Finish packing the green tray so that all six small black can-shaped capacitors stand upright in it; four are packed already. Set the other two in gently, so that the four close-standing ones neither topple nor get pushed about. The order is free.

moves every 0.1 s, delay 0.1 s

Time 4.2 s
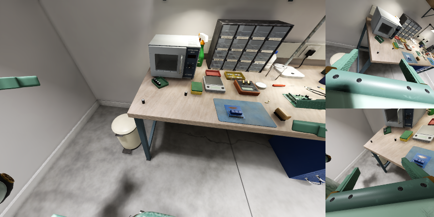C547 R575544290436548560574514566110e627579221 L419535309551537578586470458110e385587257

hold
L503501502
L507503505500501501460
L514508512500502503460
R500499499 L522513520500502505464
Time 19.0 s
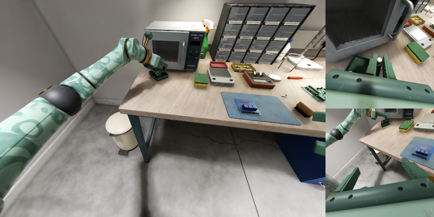C547 R574543278436548560574514566110e629572204 L502565397563554556567500425015e428552307

L487508511
L494508504
L498504501
hold
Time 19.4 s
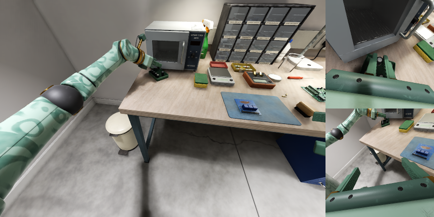C547 R574543278436548560574514566110e629572204 L495569402563554555566500425015e429552307

hold
L501503502
L502507505
L503512507
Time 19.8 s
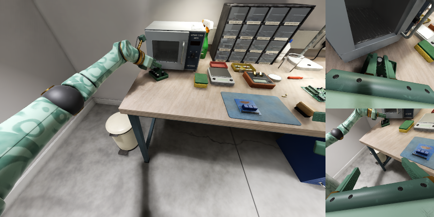C547 R574543278436548560574514566110e629572204 L495569403563554555566500425015e430552307

L503514508
L502512505
L501508501
L500505499
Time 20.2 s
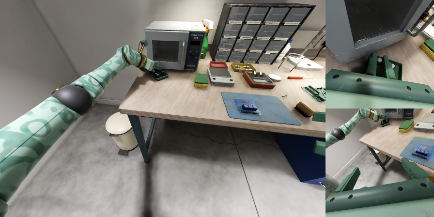C547 R574543278436548560574514566110e629572204 L496575406564554555565500424015e436552308

L500503500500500500510
L499502500500500500506
hold
hold
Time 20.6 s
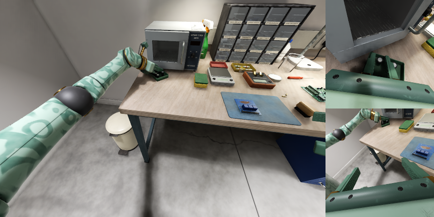C547 R574543278436548560574514566110e629572204 L496577406563554555566500424021e437553307

hold
hold
L500492499
L500484499
L498475497
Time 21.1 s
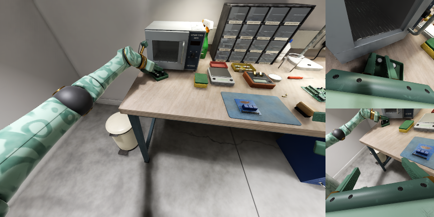C547 R574543278436548560574514566110e629572203 L496575406563554555566500425021e436552307

L495468495
L487469489
L480472482500501500540
L477477478499501500540
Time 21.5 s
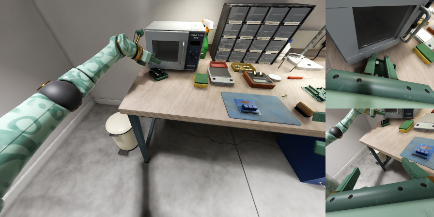C547 R574543278436548560574514566110e629572204 L492563403563554556566500425022e430548308

L477480479500501500540
L483486484500501500540
L490492490499500500529
L496496496
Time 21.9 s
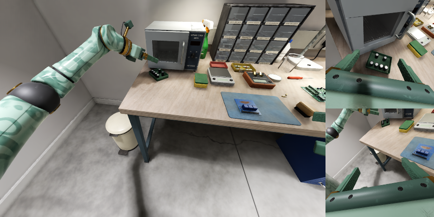C547 R574543278436548560574514566110e629572204 L484556395563554555566500425105e416547304

hold
L500499499
hold
hold
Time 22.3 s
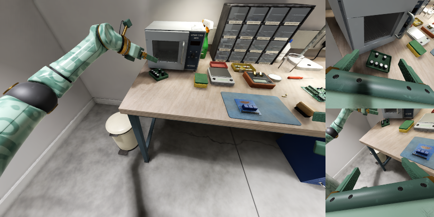C547 R574543278436548560574514566110e629572204 L483555394563555555566500425105e414547304

hold
hold
hold
hold
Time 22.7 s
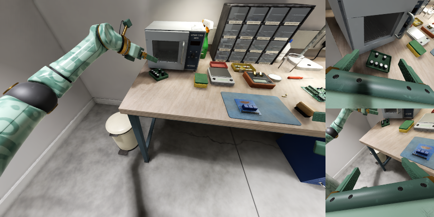C547 R574543278436548560574514566110e629572204 L483555394563555555566500425105e414547304

done
